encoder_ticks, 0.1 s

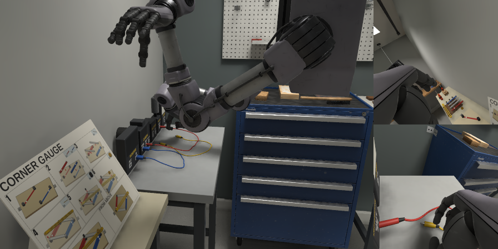R joints 36 2 66 148 108 -60, 583 -291 51, 24 -4 -97, -56 -82 -11, 11, tips 15 28 108, 22 65 110, 5 44 74, -11 40 66, -27 38 59. L joints 48 -5 117 -81 -107 19, 407 406 497, 12 51 -85, -6 -85 -52, 96, tips 15 12 123, 26 -105 124, 5 -106 125, -16 -106 122, -40 -102 103. Torso joints 527. Base. Camera 52 1043 571, 31 -89 -32, -94 -33 0
2459,2070,2794,3731,3274,1364,11,15,28,108,22,65,110,5,44,74,-11,40,66,-27,38,59,2593,1996,3384,1127,835,2268,96,15,12,123,26,-105,124,5,-106,125,-16,-106,122,-40,-102,103,527,0,0,2048

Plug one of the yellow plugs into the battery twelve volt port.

2458,2001,2766,3666,3272,1470,11,15,29,108,22,64,110,5,44,73,-12,40,65,-27,38,59,2593,1996,3384,1128,835,2268,96,15,12,123,26,-105,124,5,-106,125,-16,-106,122,-40,-102,103,527,0,0,2048
